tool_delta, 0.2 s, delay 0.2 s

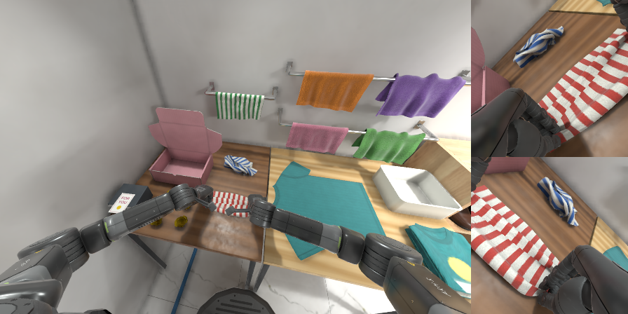R 70 660 357, 0 100 1, 3 -1 100, 0, tips 15 36 126, 22 51 126, 3 52 126, -12 47 122, -28 49 109. L -125 660 400, 0 100 1, -37 1 -93, 0, tips 15 -37 125, 22 -51 126, 4 -51 126, -13 -47 121, -28 -48 110. Base. Head 8 42. Camera 1436, 0 68 73, 100 0 0

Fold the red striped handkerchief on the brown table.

R497500497501500500500t501516495i499492497m501495498r500501500l500500500 L499501497499500500500t501484495i499508497m501505498r500500500l500500500 B500500500
